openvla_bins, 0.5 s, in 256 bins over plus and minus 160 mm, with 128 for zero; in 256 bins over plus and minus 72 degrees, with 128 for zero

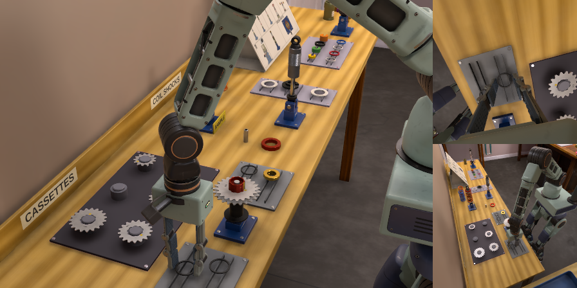R -60 225 1118, 0 85 53, -92 -20 33, 40. Base. Camera 806, 0 -85 -53

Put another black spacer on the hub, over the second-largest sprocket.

135 85 114 128 135 133 67 128 128 128
